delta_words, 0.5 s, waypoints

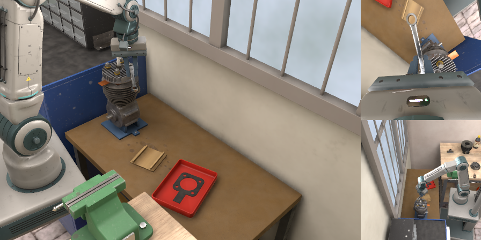R -152 665 1112, 4 100 2, -100 4 -7, 14. Base. Camera 943, 1 61 79, 100 -2 0

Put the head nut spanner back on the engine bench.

R right 5 down 1 tipnear 1 ccw 8 tipleft 2 close 14 B499500503
